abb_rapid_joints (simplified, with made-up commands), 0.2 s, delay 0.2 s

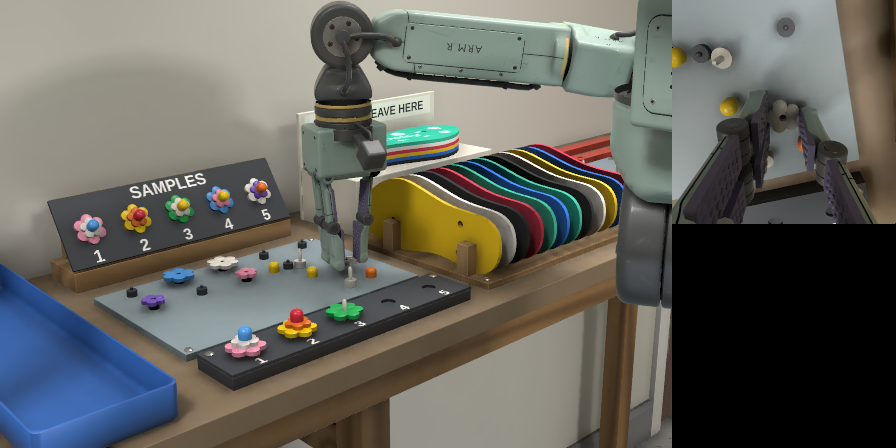R joints 60 100 -78 112 -77 97 -112, 670 -20 29, 0 0 -100, -24 -97 0, 22. Torso joints 543. Base. Camera -98 581 357, 76 -58 -29, -61 -79 -3
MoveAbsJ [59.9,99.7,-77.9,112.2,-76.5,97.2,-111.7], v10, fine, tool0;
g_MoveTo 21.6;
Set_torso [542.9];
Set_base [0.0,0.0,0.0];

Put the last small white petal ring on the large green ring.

MoveAbsJ [59.2,102.7,-73.3,118.2,-71.0,98.2,-103.1], v200, fine, tool0;
g_MoveTo 16.0;
